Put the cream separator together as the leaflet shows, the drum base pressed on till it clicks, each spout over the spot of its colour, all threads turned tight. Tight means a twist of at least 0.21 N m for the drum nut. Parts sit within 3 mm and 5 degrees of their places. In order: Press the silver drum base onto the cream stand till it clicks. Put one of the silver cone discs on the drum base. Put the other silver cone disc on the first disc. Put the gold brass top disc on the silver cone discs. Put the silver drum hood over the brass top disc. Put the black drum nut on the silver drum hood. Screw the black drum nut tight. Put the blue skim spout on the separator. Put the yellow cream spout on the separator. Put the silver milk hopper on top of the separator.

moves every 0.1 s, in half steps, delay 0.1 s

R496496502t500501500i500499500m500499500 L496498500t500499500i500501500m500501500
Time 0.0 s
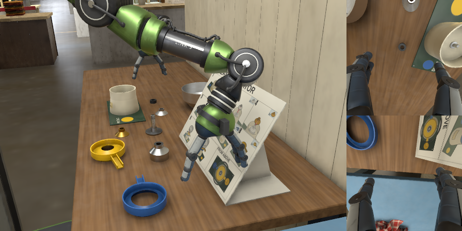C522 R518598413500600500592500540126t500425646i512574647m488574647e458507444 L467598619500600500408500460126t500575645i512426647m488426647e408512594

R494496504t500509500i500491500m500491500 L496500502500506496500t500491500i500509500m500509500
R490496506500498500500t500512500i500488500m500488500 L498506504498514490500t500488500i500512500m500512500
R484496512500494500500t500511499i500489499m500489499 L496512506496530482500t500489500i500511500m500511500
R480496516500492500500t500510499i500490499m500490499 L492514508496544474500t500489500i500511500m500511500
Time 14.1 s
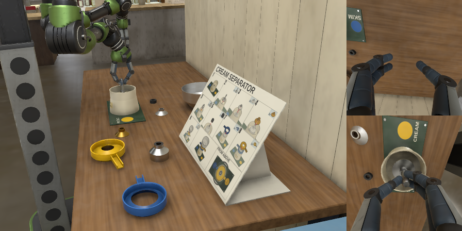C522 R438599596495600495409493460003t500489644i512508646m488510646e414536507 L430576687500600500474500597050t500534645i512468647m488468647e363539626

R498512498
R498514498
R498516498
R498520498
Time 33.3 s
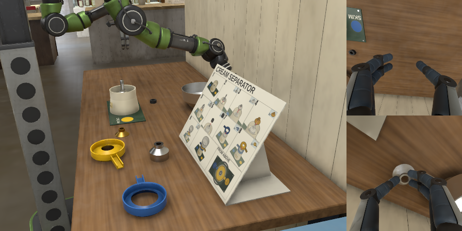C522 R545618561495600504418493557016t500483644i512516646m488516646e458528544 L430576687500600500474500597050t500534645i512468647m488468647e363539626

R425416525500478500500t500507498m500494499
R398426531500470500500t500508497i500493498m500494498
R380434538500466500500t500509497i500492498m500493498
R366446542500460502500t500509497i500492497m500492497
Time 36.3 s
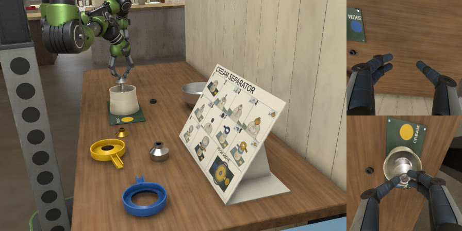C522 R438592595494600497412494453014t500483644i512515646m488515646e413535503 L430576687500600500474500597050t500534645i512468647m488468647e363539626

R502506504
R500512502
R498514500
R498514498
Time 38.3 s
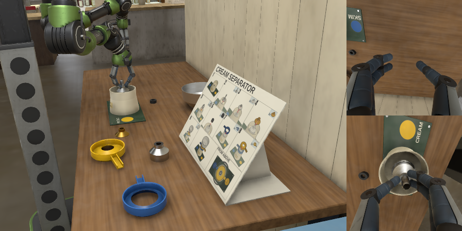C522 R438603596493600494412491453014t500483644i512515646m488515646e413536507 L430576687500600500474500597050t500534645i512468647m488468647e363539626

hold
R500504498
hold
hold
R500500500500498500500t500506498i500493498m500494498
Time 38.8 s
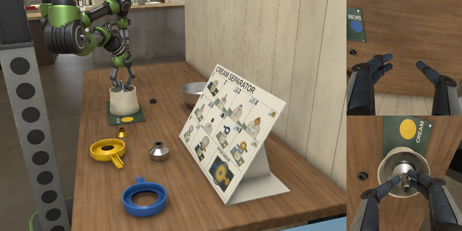C522 R438604596493600494412491453014t500483644i512515646m488515646e413536507 L430576687500600500474500597050t500534645i512468647m488468647e363539626

R500498500t500502499i500498499m500498499
Rt500499500i500501500m500501500
Rt500498500i500502500m500502500
R498498498t500497500i500503500m500503500
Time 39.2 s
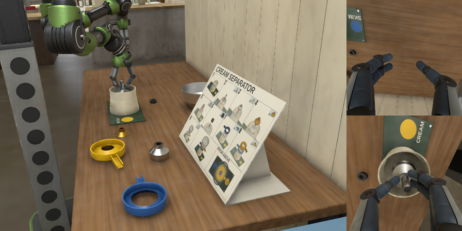C522 R438604596493600494413491452017t500482644i512516646m488516646e413536507 L430576687500600500474500597050t500534645i512468647m488468647e363539626

Rt500496500i500504500m500504500
Rt500494500i500508500m500507500
Rt500495501
Rm500504501
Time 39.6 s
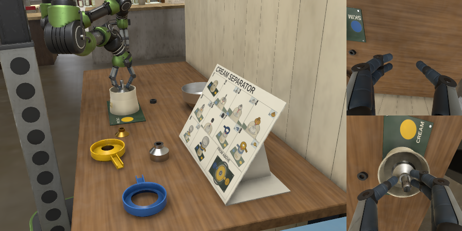C522 R438604596493600494413491452028t500477644i512522646m488522646e413536506 L430576687500600500474500597050t500534645i512468647m488468647e363539626

R498490500t500498501
R498474500m500501500
R498450500 L502500490500502500500t500495500i500505500m500505500
R498426498 L509500474500506500500
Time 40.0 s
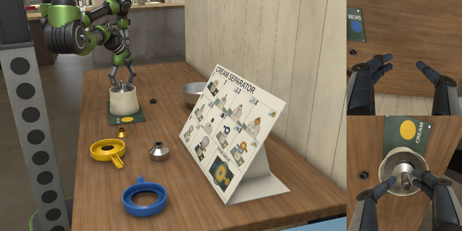C522 R438602596493600494413491452033t500474646i512525646m488524646e413536506 L430576687500600500474500597049t500534645i512468647m488468647e363539626

R504414492500504500500m500501500 L518502451500512500500t500495500
R515416481500510500500 L529504425498522500500t500496499i500503499m500503499
R534424462500520500500t500494500i500506500m500506500 L543508400498532500500t500489497i500509498m500509498
R555430440500530498500 L554510376496546498500t500496500i500503500m500503500
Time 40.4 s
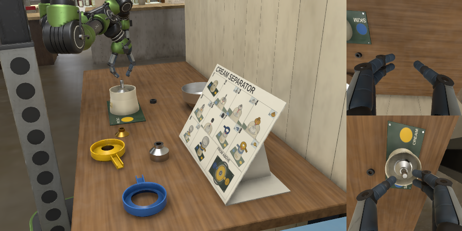C522 R440588594493600494411491455034t500474646i512525646m488525646e413535505 L434577678499600500483500598038t500528645i512473646m488473646e361539626

R576432421500542496500t500495500 L561510361496558498500t500502501i500498501m500498501
R590430406502554496500 L563510351496566500500i500496501m500496501
R597430396502566494500 L563512349494572500500
R601430393502572494500 L565512347494576500500
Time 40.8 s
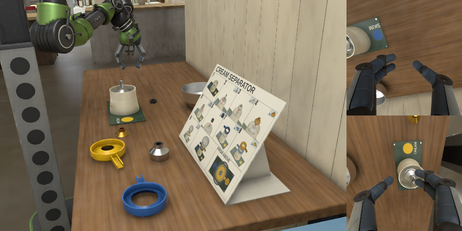C522 R453576581493600497403493479045t500468646i512531647m488530646e406534502 L444578655499600499516501599036t500527645i512474646m488474646e358538628

R603432393500576492500 L567512347494578500500
R603432393498576492500 L567512347494576502500
R603432393496572492500 L567512349494572502500
R603432395496568494500 L565512351494568502500
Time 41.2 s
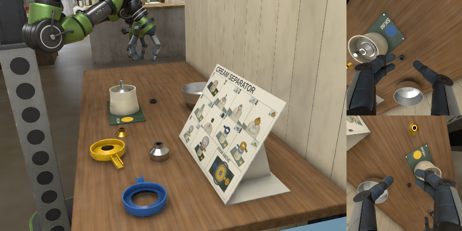C522 R470565563496600501403496522045t500468646i512531647m488530646e396534508 L455581629497600498557504582037t500528645i512473646m488473646e362539630

R597438400496558494500 L561512359494558502500
R584444412498548494500 L554510374496546502500
R567456429496534496500 L543506400496534500500
R551466446496522498500 L532504425496524500500
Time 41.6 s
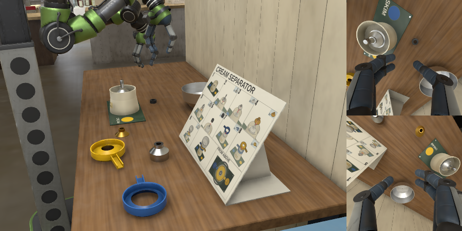C522 R486554547499600502415498553045t500468646i512531647m488530646e401537522 L466583606494600497580506560037t500528645i512473646m488473646e373539628

R532476465496514498500 L518502451
L509500474498506500500
hold
hold
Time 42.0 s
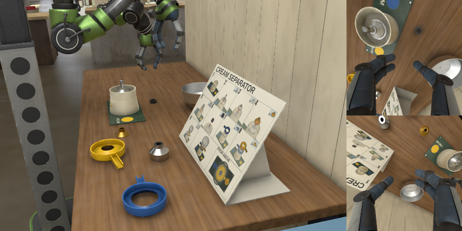C522 R492551541500600500420500559045t500468646i512531647m488530646e407538527 L469583598494600497585507553037t500528645i512473646m488473646e379538625

hold
hold
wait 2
R498498502 L496498502
hold
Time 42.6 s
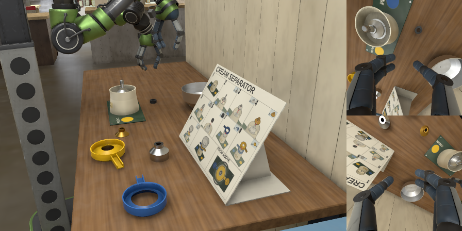C522 R492551541500600500420500559045t500468646i512531647m488530646e407538527 L469583598494600496585507553037t500528645i512473646m488473646e379538625

R498498502
hold
hold
B498498499
B490492496
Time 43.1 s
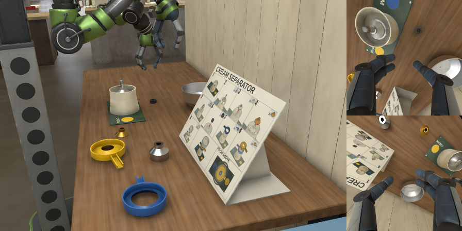C522 R492551541500600500420500559045t500468646i512531647m488530646e407538527 L469583598494600496585507553037t500528645i512473646m488473646e379538625

B480484491
B469475486
B461468482
B454463480
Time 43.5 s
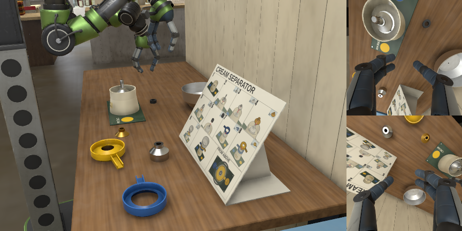C522 R486551528500600499421501562045t500468646i512531647m488530646e402538517 L465583585494600496586508550037t500528645i512473646m488473646e376538616

R496500492502500500500 B451461478
B450460478
R502500506 B453462479
B458466481
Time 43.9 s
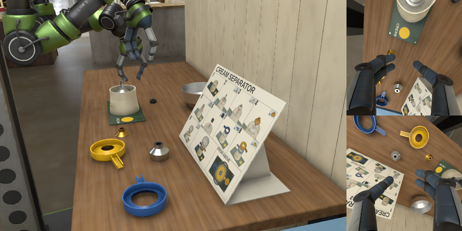C522 R470551495500600500426500567045t500468646i512531647m488530646e387538492 L453583554493600497589507544037t500528645i512473646m488473646e367538593

B465472483
B473479487
B483487492
hold
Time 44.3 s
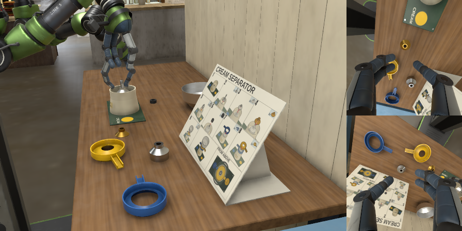C522 R459551475500600501429500570045t500468646i512531647m488530646e375538474 L444583534494600498591507540037t500528645i512473646m488473646e360538575

hold
hold
hold
hold
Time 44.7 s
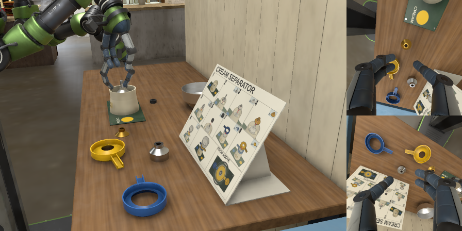C522 R459551475500600500429500570045t500468646i512531647m488530646e374538472 L444583535493600497591507540037t500528645i512473646m488473646e359538573

hold
hold
hold
hold
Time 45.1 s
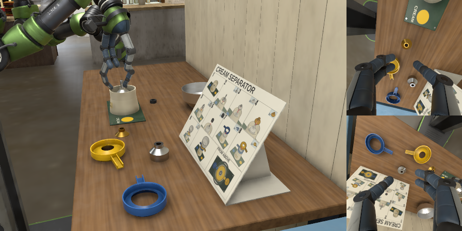C522 R459551474500600500429500570045t500468646i512531647m488530646e373538472 L444583534493600497591507540037t500528645i512473646m488473646e359538573

hold
hold
hold
L496514500
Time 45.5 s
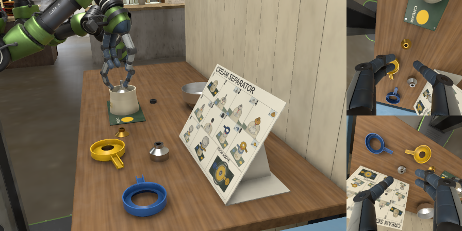C522 R459551475500600500429500570045t500468646i512531647m488530646e374538472 L445583534493600497591507540037t500528645i512473646m488473646e359538573

L496536500
L496564502
L496588502
L496608502
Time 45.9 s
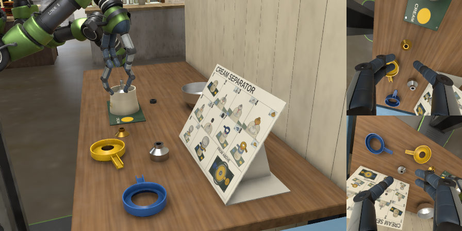C522 R459551475500600500429500570045t500468646i512531647m488530646e373538472 L444590534493600497591507540037t500528645i512473646m488473646e359538574

L494618503
L494612503
L496596500
L498570500
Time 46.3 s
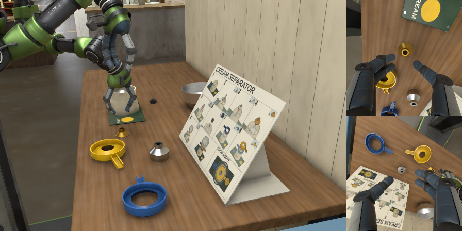C522 R459551475500600500429500570045t500468646i512531647m488530646e374538472 L444610535493600498591508540037t500528645i512473646m488473646e359538573

L498548500
L496532502
L496524502
L498514500500502498500
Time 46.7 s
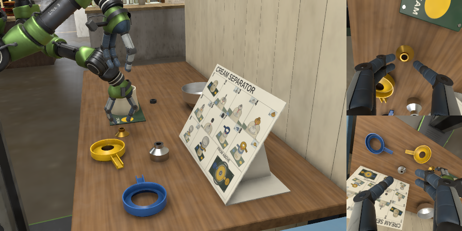C522 R459551475500600500429500570045t500468646i512531647m488530646e373538472 L444618535493600497591507540037t500528645i512473646m488473646e361538572

L498506500
hold
hold
L498514500500498500500
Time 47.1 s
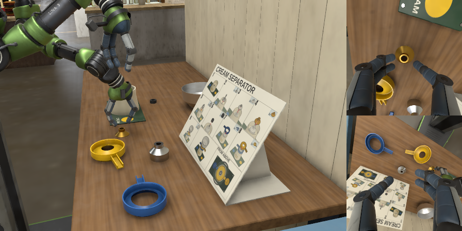C522 R459551475500600500429500570045t500468646i512531647m488530646e373538472 L444620535494600497592507539037t500528645i512473646m488473646e361538572

L498530500
L498540500500496500500
L498540498t500496500i500504500m500504500
L498528498t500495500i500505500m500505500
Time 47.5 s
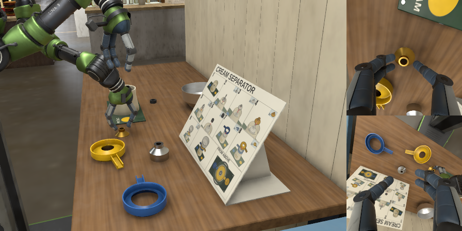C522 R459551475500600500429500570045t500468646i512531647m488530646e373538472 L444624535493600497591507540037t500528645i512473646m488473646e362538571

Lt500495500i500505500m500505500
L498502500500502500500t500495500i500505500m500505500
Lt500495500i500505500m500505500
Lt500495500i500505500m500505500
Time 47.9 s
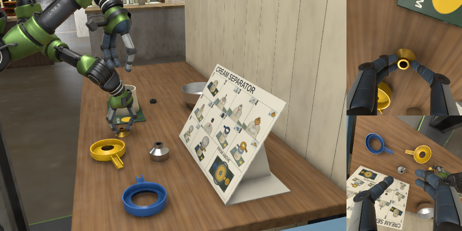C522 R459551475500600500429500570045t500468646i512531647m488530646e373538472 L444627534493600497591507541025t500521645i512479646m488479646e364537571

L498500500500502498500t500495500i500505500m500505500
Lt500495500i500505500m500505500
Lt500499500i500501500m500501500
L498500502t500495498i500504499m500504499
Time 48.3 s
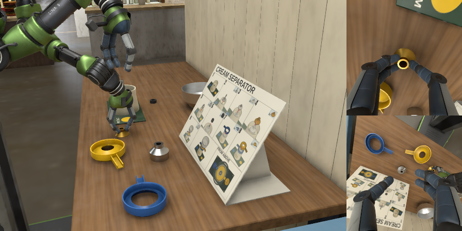C522 R459551475500600500429500570045t500468646i512531647m488530646e373538472 L444627534494600497591507540018t500518646i512482647m488483647e363538571

Li500504498m500504498
hold
hold
L496482500500500500500
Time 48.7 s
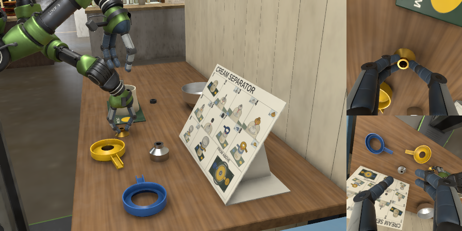C522 R459551475500600500429500570045t500468646i512531647m488530646e374538472 L444627534494600497592507540017t500517645i512483646m488483646e363538571

L496462504500498500500
L496434516500494500500
L495414535500488500500t500494498i500505499m500505499
L492402565500480500500
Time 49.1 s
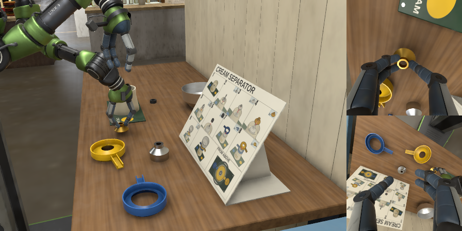C522 R459551475500600500429500570045t500468646i512531647m488530646e374538472 L444620536494600497591507542016t500517645i512483646m488483646e361538572

L489400593500472500500t500492497i500507498m500506498
L485404618500466500500t500491497i500508498m500507498
L484412630500460500500
L483416636500458502500t500490496i500509497m500508497
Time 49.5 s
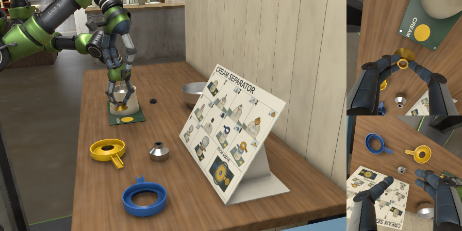C522 R459551475500600500429500570045t500468646i512531647m488530646e373538472 L442604551495600496583507556015t500516645i512483647m488484646e353539578

L483420638502458502500
L483420636502460502500
L483426634502462500500
L484438624502466500500
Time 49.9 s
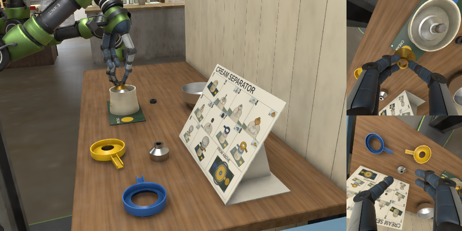C522 R459551475500600500429500570045t500468646i512531647m488530646e374538472 L440590574495600494567507574015t500516645i512484647m488484646e346539580

L487456612502474500500
L488486590502480502500
L492514567502486502500
L496534539
